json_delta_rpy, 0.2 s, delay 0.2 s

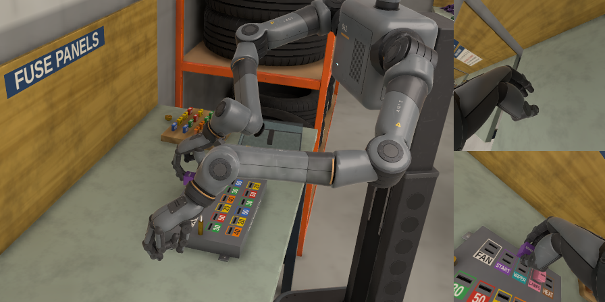R 583 89 140, -1 -1 -100, 90 -44 -1, 23, tips 18 26 123, 25 66 125, 6 66 124, -14 43 56. L 667 437 168, -1 1 -100, -98 -17 1, 30, tips 17 -24 124, 26 -70 125, 6 -70 124, -13 -40 67. Base. Camera 740 1327 872, -18 -87 -46, -98 18 5

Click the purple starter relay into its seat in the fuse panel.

{"right": {"position": {"x": -0.4, "y": 0.1, "z": -15.8}, "grip": 0.09}, "left": {"grip": 0.32}}
